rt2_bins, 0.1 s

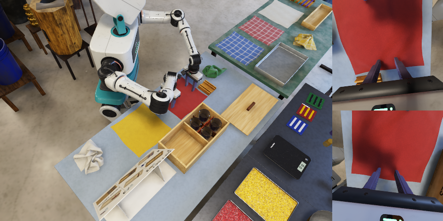R 360 -121 15, 0 0 -100, 76 -65 0, 51. L 491 35 14, 0 0 -100, -76 65 0, 51. Base. Camera 374 -951 1211, -2 54 -84, 100 9 4

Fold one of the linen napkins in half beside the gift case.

0 128 128 128 128 128 128 152 128 128 127 128 128 128 154 128 128 128
